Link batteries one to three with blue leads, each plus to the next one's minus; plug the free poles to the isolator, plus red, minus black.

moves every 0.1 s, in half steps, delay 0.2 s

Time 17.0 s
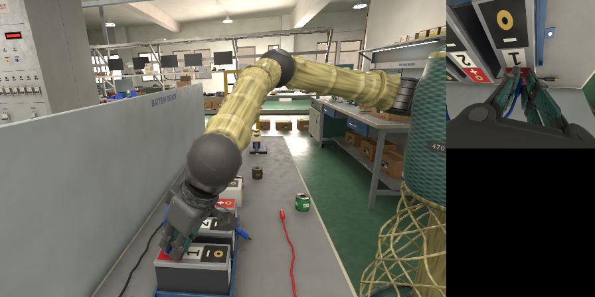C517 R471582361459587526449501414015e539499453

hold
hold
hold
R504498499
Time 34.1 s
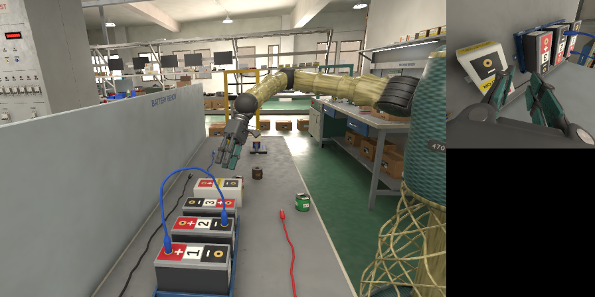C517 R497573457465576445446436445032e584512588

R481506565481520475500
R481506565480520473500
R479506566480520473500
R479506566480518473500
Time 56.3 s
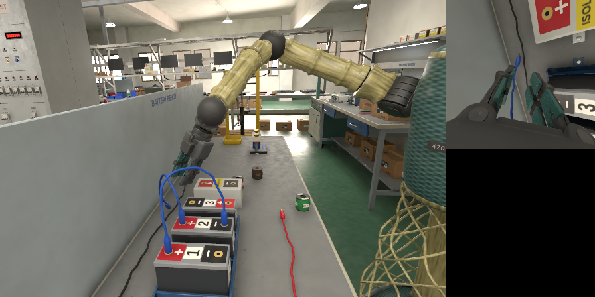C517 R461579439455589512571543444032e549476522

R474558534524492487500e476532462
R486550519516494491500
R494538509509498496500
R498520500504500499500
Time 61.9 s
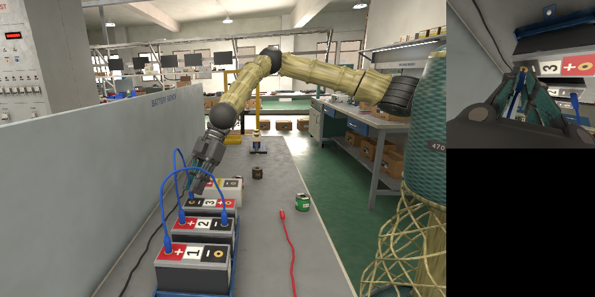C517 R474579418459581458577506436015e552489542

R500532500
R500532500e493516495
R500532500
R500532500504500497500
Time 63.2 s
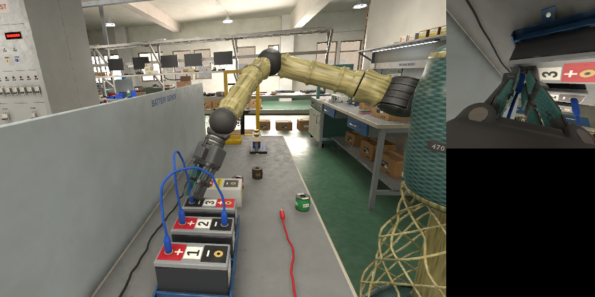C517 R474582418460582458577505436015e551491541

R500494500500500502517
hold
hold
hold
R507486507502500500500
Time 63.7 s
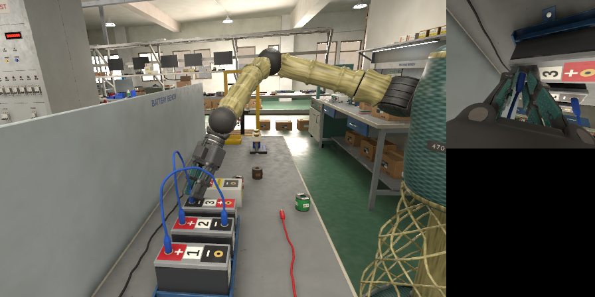C517 R474581418459581458577506436032e551490541

R521460524
R532440534511500502500e529470533
R535436534525498503500e525454511
R538446525535498503500e518440486
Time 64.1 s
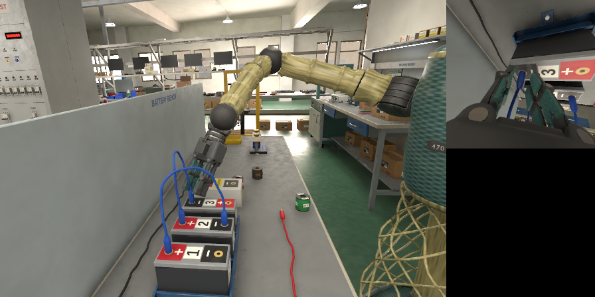C517 R476576422459582460577507436032e555487546

R542458518539496502500e512436471
R548470513539494500500e508440462
R553480510538494498500e505444454
R554490503540494498500e499448445
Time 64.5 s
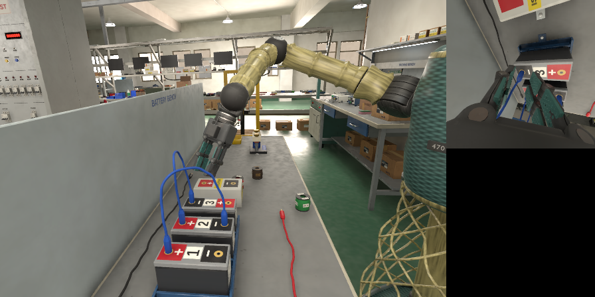C517 R485565427458588479578524442032e558474542

R553496497540492498500
R552504493538490494500
R552510493537490492500
R549514492537490492500
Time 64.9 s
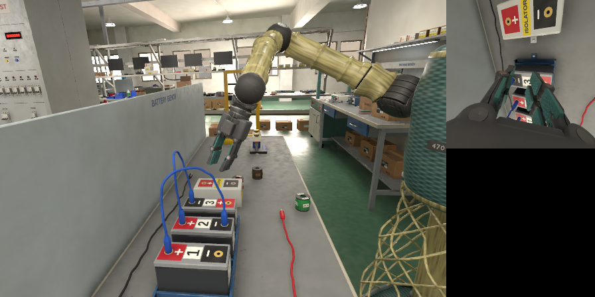C517 R496563428459591502581537455032e558464530

R546518486537490490500e487476417
R548520484536492486500e484484413
R546522486536492485500e484488413
R544522487536492485500e486492413
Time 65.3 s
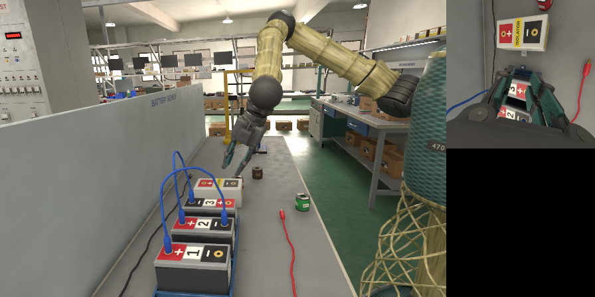C517 R507567426464590524586542472032e556458513

R544522487533492483500e487500415
R544524487533494481500e485506417
R544524487532496479500e485512417
R544526487532500479500e485518417
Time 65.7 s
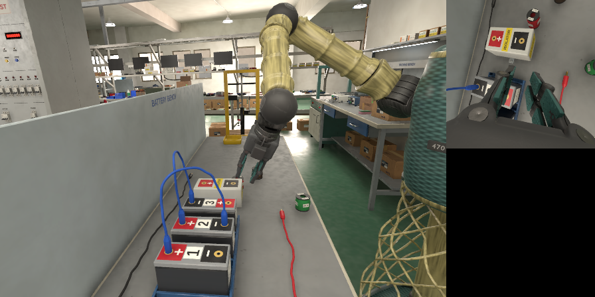C517 R516571424473585544592536488032e553457495

R545526489532502477500
R545528489530502477500
R545530491530504477500
R547534490530506477500e483542426
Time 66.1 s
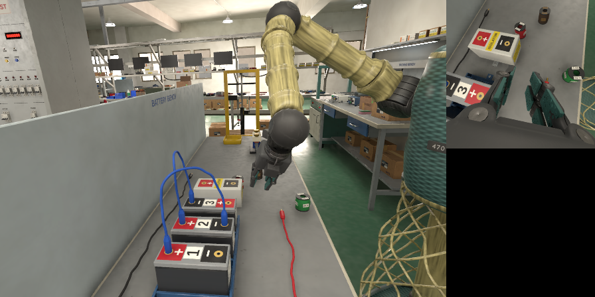C517 R526577421486576564597523495032e550462478

R547538492530508479500e484546424
R542546497529510480500e498532411
R537550503527512482500e505530407
R527546505520510488500e512522418
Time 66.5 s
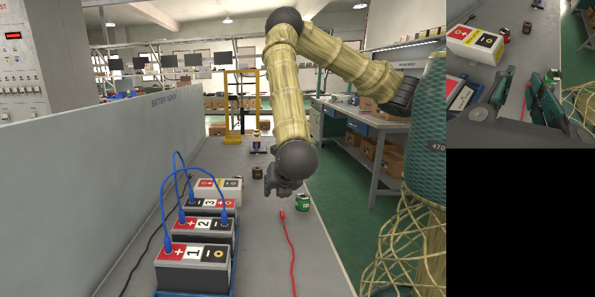C517 R536585419500561579599508494032e548470460

R516542507513506491500e508518441
R506528507
R501514504502502498500
R500506502
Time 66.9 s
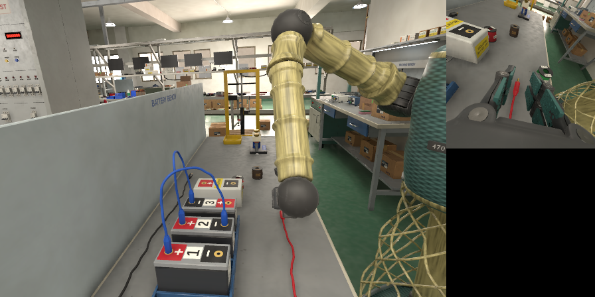C517 R541595421510549587599500488032e549475447

R500502500500500500500
hold
hold
hold
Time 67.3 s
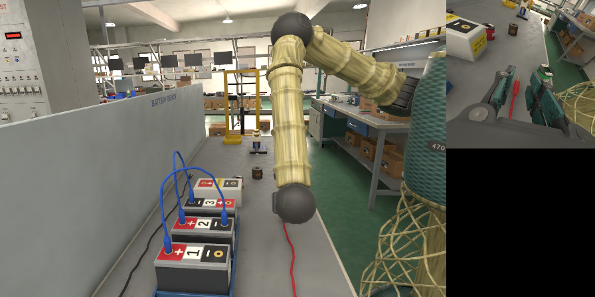C517 R541596421511548587599500488032e549475447

R503526514500498500500
R505550525
R505552524e486532501
R501538514e488526502
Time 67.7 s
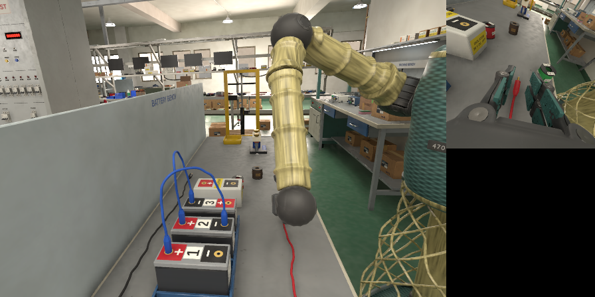C517 R542602424510548587599500489032e548478447

R501520506e494514501
hold
hold
R500500500500498500468
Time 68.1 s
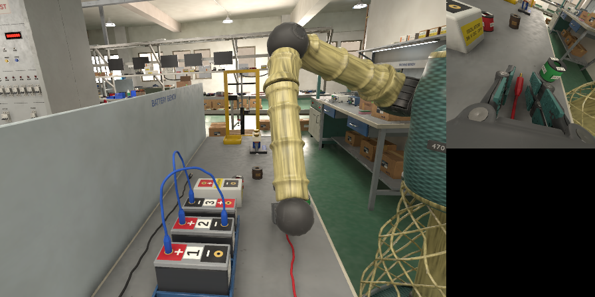C517 R542607426510548587599500488032e546482447

hold
hold
hold
hold
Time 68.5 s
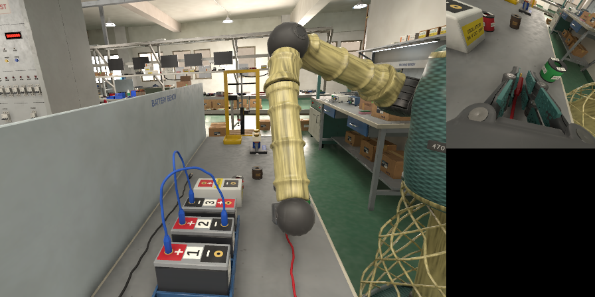C517 R542607426509548587599500489015e546482447

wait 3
R491478508493500504500
R482456514483500508500
R483450518474498511500e509432576
R485458517470498512500e510436588
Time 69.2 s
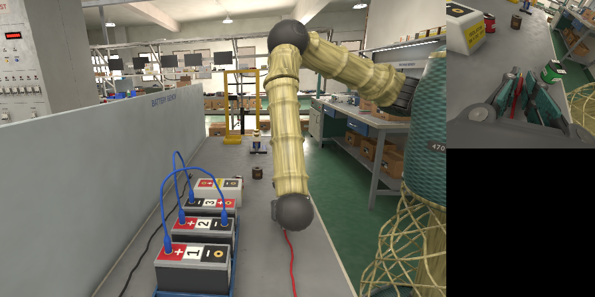C517 R540602427508554584599502489015e547476452

R485464517466498515500e515438591
R487466515466498515500e519442594
R489466517466498515500e520448596
R489468517466498515500e522454598
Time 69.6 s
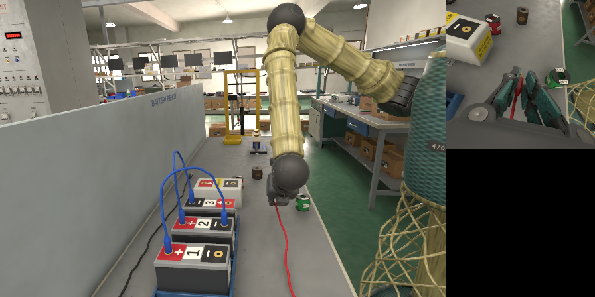C517 R536594431499573569599510490015e550462471

R487468517467498517500e524458599
R489470518467498517500
R491470518467498517500
R489472518467498517500
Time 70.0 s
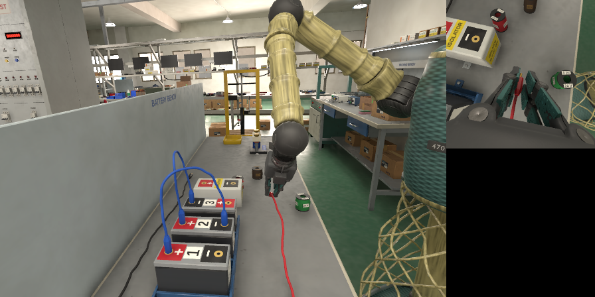C517 R534587435489587549597520488015e556453492

R488474519467500517500
R489474518469500519500e531492602
R489474518469500519500
R489474518467500519500
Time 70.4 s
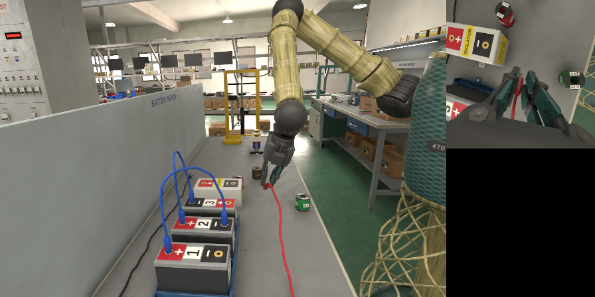C517 R531581439476594526594529483015e562449514

R489472518467502519500
R489472518469502519500
R488474519470502521500
R486474519470504521500e536540607
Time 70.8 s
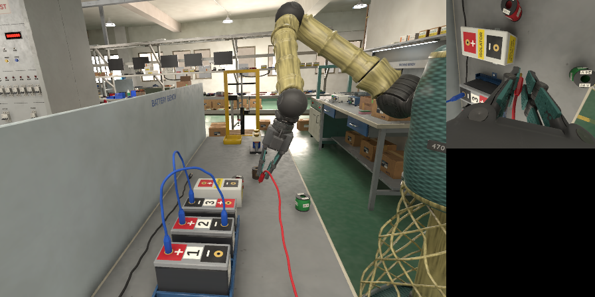C517 R529576443463593504589536474015e571451536

R482472522469506519500
R481472524469506519500
R476470523470508521500
R472472524469510519500
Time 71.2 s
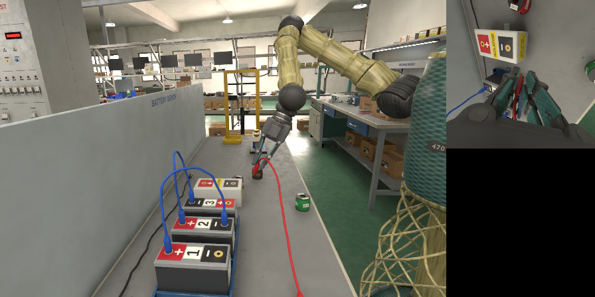C517 R525570448450585485583541462015e579461558

R461472528469512517500
R451474530470516512500
R435482532471520506500
R421494533473522497500
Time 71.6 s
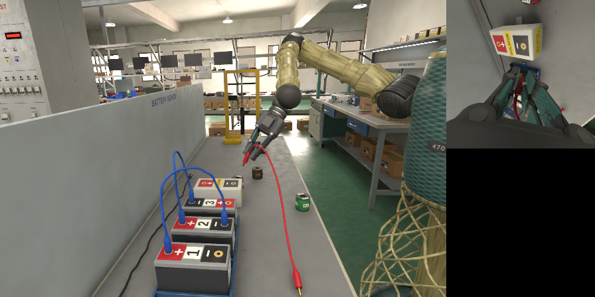C517 R517564454439574471573540445015e586477577

R412508530479522486500
R411520526485518477500
R416528519490514469500e468478464
R424532518493510467500e463478457
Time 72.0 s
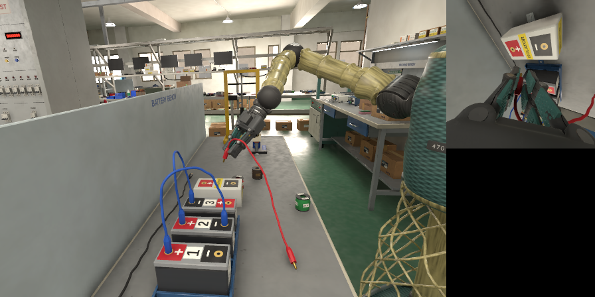C517 R498565461441574469567523429015e585481579

R434538516497506466500e458486455
R446542513498502470500
R467540509498500482500
R488534502499500494500
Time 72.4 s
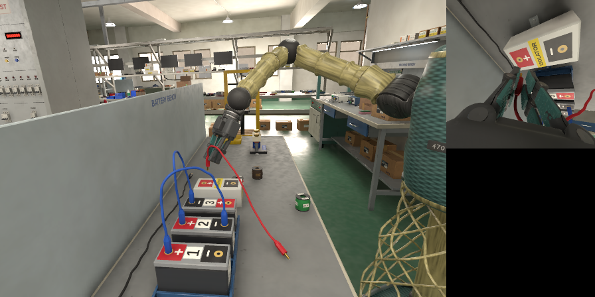C517 R483573464459586469566504425015e577479570

R500520500
R502508500500500500500
hold
hold
